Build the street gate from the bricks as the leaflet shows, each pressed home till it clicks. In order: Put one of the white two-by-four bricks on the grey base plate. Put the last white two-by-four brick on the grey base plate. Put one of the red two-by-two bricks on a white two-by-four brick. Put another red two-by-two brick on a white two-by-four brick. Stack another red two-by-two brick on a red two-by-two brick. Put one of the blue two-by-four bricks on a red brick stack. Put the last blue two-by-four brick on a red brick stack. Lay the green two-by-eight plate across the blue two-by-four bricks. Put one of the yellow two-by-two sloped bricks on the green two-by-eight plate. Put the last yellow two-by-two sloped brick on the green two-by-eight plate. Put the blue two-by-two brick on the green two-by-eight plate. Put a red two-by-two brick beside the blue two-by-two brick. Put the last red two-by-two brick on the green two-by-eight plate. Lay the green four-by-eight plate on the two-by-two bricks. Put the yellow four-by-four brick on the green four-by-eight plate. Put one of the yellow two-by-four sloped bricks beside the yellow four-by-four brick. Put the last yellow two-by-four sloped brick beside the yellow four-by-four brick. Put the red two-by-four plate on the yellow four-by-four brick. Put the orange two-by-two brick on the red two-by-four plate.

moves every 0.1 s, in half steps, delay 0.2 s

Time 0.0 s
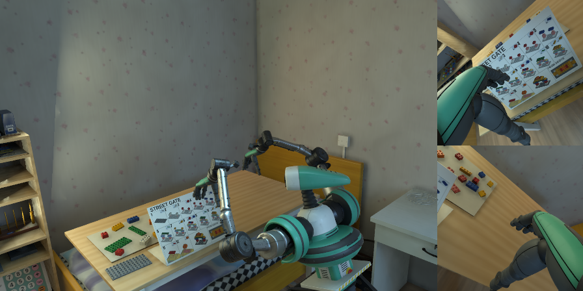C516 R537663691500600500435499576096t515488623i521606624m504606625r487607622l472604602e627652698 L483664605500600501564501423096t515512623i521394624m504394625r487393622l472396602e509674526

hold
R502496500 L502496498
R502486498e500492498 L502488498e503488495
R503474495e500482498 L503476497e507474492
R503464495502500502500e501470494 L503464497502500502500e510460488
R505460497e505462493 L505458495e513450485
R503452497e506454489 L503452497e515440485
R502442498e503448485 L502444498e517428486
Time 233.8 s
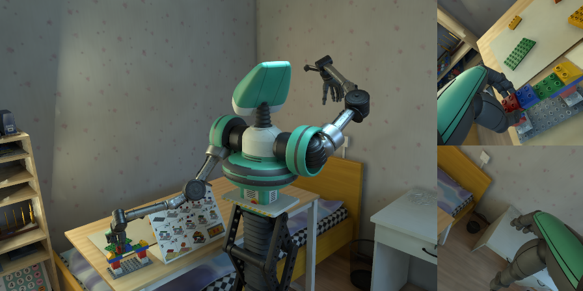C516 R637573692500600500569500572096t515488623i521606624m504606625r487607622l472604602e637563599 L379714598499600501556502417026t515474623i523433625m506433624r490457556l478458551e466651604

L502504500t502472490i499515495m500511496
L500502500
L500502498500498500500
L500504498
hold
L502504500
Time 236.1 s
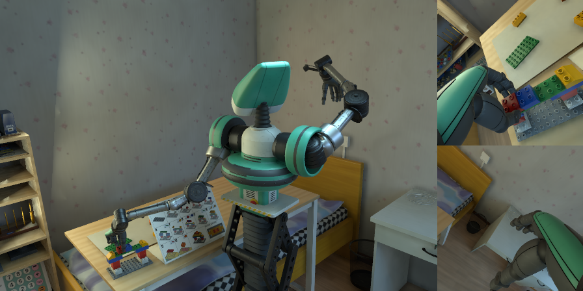C516 R637573692500600500569500572096t515488623i521606624m504606625r487607622l472604602e636563599 L379714598500600501561501421026t515474623i524433625m507433625r490457556l478458551e468654606

L503504503
L505504503
L502508500
L502512500
hold
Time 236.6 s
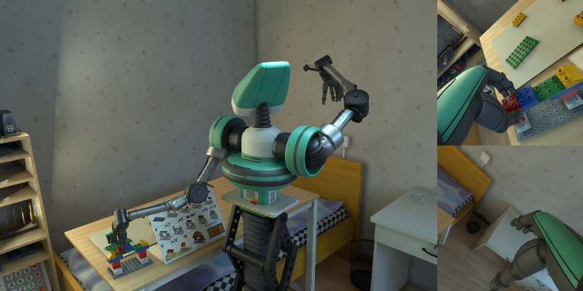C516 R637573692500600500569500572096t515488623i521606624m504606625r487607622l472604602e636563599 L379714599499600501561501421026t515474623i524433625m507433625r490457556l478458551e469655606

hold
L500510500
hold
hold
L500512500
L500516498
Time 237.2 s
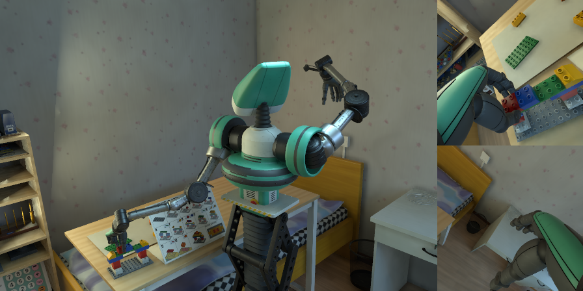C516 R637573692500600500569500572096t515488623i521606624m504606625r487607622l472604602e636563599 L379714599499600501561501421026t515474623i524433625m507433624r490457556l478458551e469654606

L500522498
L502528499
L502528500t503472490i498514496m499513495
L502528500
hold
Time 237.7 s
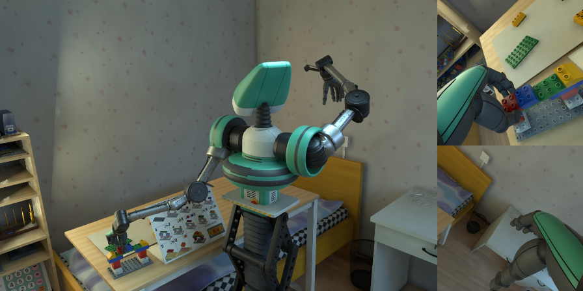C516 R638573692500600500569500572096t515488623i521606624m504606625r487607622l472604602e636563599 L379715599498600501561502421026t515474623i524433624m507433624r490457556l478458551e468654606

hold
hold
L502514499t501485496i499507498m500506498
L500502500t500499500i500500501m500500501
L500500500t500501500i500499500m500499500
Lt500502500i500499500m500499500
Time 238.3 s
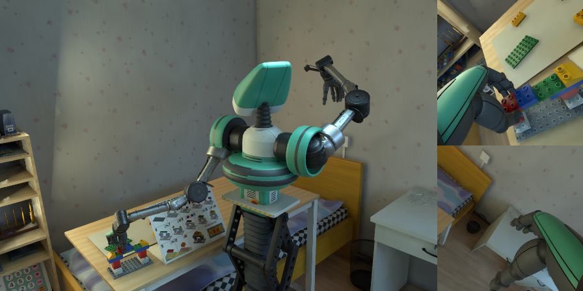C516 R637573692500600500569500572096t515488623i521606624m504606625r487607622l472604602e636563599 L379715599499600501561501421027t515475624i523432625m507432624r490457556l478458551e468654606

Lt500501500i500498500m500498500
Lt500502500i500497500m500498500
Lt500506500i500494500m500494500r500501504l501502502
Lt500505500l500501503
Lm500496501r500502507l501502506
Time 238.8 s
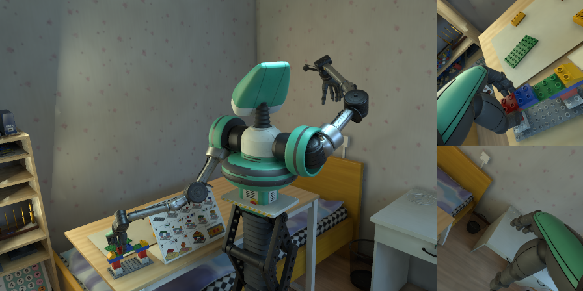C516 R637573692500600500569500572096t515488623i521606624m504606625r487607622l472604602e636563599 L380715599500600501561501421033t515477624i523429625m507430624r490457556l478458551e469654606

Ll500500504
L500498500t500501501i500499501m500499501r500499503l500500502
L500490500i500499500r500500502l500500502
L502480500i500499500r500500502
L500472500r500501503
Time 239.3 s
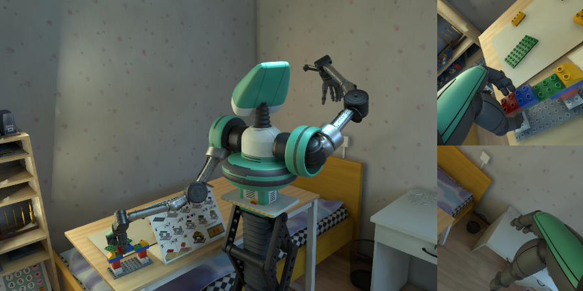C516 R637573692500600500569500572096t515488623i521606624m504606625r487607622l472604602e636563599 L379715599500600501561501421044t515483624i523424626m507424625r490458563l478460557e469654606

L500466502r500501501l501500501
L500462518r500501501
L500464541e510516517
L499476574l500501501e510524535
L497490598498502500500
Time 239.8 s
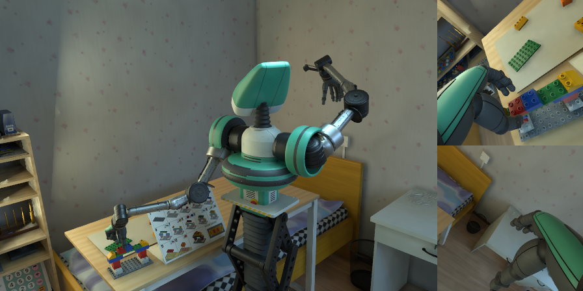C516 R637573692500600500569500572096t515488623i521606624m504606625r487607622l472604602e636563599 L379707601499600501561501421044t515483625i523424625m507424625r490460566l479460559e471656606

L495500612e509520529
L495506614500502500500e508516525
L493510614502502500500e502516533
L493514614
L493516614500502500500
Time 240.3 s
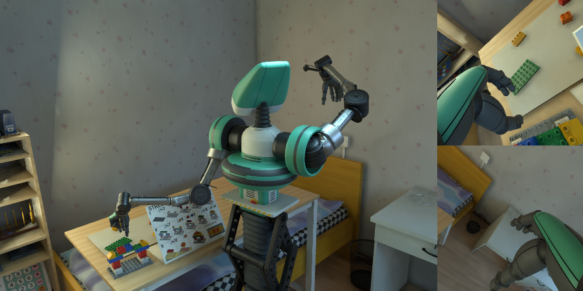C516 R637573692500600500569500572096t515488623i521606624m504606625r487607622l472604602e637563599 L377706628500600501560501420044t515483625i523424625m507424625r490460566l478461560e472661615

L493516614500502500500
L495518612500502500500
L498518611500502500500
L502518612e495506556
L504516612500502502500e496506559
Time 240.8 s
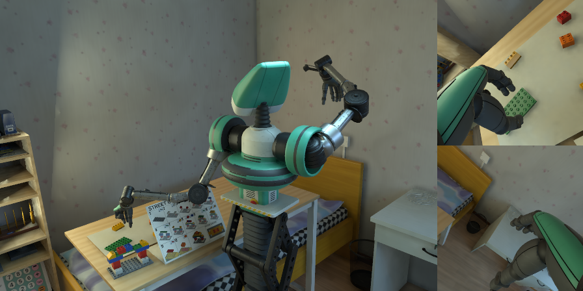C516 R637573692500600500569500572096t515488623i521606624m504606625r487607622l472604602e636563599 L375710654500600500558500419044t515483625i523424625m507424625r490460566l478461560e470663626

L508518611
L512518612500502500500
L518518611502502500500
L525516611502502500500
L530518606500502500500
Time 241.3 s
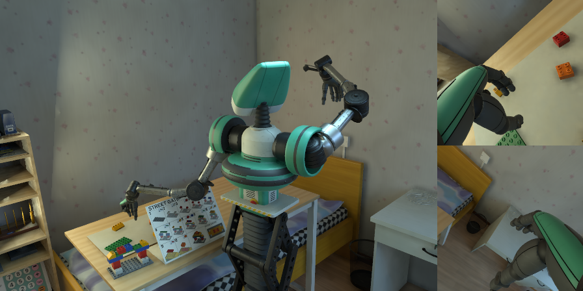C516 R637573692500600500569500572096t515488623i521606624m504606625r487607622l472604602e637563599 L376715685500600500557500418044t515483625i523424625m507424625r490460566l478461560e468664640

L534516607500502500500e511500556
L538516606e515500557
L543516603502502500500e516498553
L543516595e514496545
L537512583500502502500e512496542
